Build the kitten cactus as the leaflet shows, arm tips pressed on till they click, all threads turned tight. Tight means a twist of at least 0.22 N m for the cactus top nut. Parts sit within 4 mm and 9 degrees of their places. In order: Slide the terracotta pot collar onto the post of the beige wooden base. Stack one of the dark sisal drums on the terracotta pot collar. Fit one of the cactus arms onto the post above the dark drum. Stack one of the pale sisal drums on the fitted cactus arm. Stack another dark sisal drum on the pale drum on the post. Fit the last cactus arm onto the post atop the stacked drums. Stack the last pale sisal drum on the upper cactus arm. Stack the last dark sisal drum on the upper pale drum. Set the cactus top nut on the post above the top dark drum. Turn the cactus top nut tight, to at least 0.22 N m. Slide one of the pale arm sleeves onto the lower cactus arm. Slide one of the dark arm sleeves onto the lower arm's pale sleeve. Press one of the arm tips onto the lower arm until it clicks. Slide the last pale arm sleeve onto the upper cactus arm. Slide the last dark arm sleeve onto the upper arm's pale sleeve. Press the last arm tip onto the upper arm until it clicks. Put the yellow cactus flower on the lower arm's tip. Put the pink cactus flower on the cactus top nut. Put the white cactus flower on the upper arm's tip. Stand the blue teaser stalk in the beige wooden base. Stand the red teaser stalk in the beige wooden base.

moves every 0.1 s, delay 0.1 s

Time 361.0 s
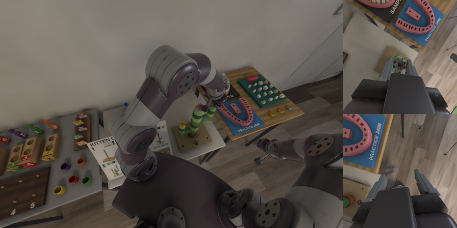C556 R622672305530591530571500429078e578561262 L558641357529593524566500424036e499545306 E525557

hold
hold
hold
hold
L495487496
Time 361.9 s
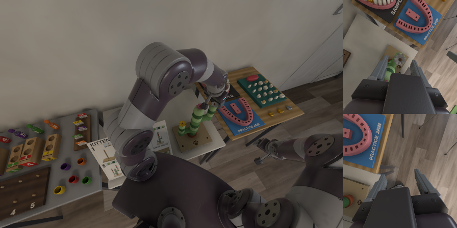C556 R622672305530591530571500429078e578561262 L555632355529593525565500424063e494541302 E525557

L460499525500495500497
L455512530500493501500
L455517530500493501497
L456520528500493501500
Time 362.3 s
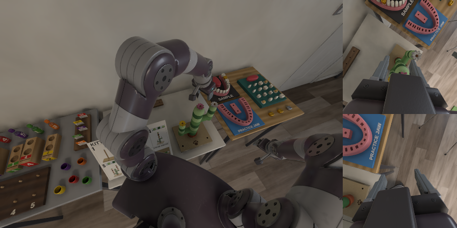C556 R622672306530591530571500429078e578561263 L540628364528593526570499428057e486539303 E525557

L456521528501493501500
L456521529501493500500
L455521529501493500500
L454521528501493501500
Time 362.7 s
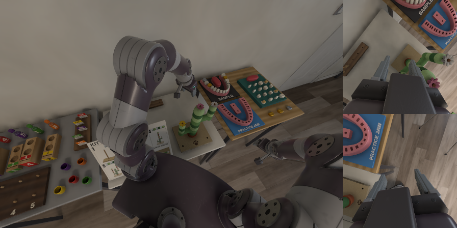C556 R622672306530591530571500429078e578561263 L522637377525593528576499435054e483542310 E525557

L454522525500493501497
L454522524501493501497
L453522522501494501500
L451521519501494501500
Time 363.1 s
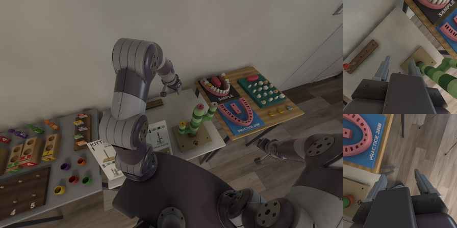C556 R622672305530591530571500429078e578561262 L503647388522593530582499443051e478547319 E525557

L450521517501494501500
L450521514500494501500
L449521512500494501500
L449521509501495501500
